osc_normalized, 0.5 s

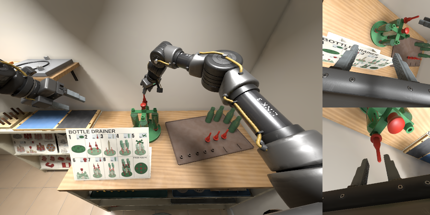R 742 -13 338, 41 30 -86, -60 80 0, 34. L 536 287 434, 44 -37 -82, -1 -91 41, 76. Base. Head -9 40. Camera 134 -12 711, 75 -12 -65, -15 -99 0

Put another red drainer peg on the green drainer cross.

[-0.344, -0.600, -0.090, -0.063, 0.071, 0.008, 0.39, 0.000, 0.000, 0.000, 0.000, 0.000, 0.000, -0.39, 0.000, 0.000, 0.000, 0.000, 0.000]
